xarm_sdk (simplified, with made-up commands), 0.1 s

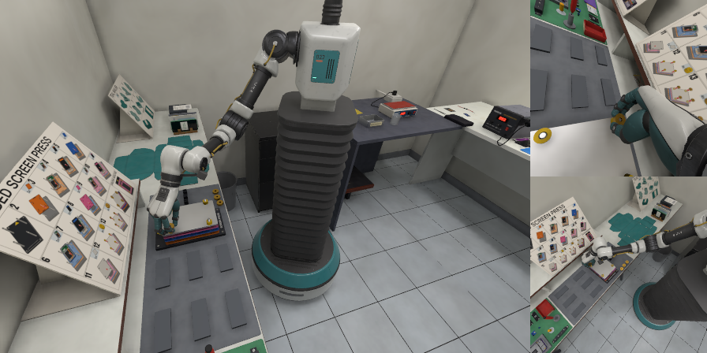R 543 -434 86, 0 1 -100, 99 -17 0, 13, tips 15 33 123, 24 57 124, 6 66 125, -10 42 57, -22 42 51. Base. Camera 1037 -67 702, -79 -11 -60, -16 99 3
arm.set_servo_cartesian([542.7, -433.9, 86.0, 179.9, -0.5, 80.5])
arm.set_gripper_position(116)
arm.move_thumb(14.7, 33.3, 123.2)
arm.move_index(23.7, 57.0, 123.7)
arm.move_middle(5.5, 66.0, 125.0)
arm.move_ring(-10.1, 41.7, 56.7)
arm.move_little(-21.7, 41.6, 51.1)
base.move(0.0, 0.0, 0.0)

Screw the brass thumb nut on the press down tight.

arm.set_servo_cartesian([542.9, -437.5, 86.2, 180.0, 0.0, 62.5])
arm.set_gripper_position(0)
arm.move_thumb(19.7, 64.3, 108.2)
arm.move_index(20.9, 46.1, 119.0)
arm.move_middle(5.4, 46.0, 116.5)
arm.move_ring(-10.5, 42.0, 56.6)
arm.move_little(-21.4, 41.8, 50.5)
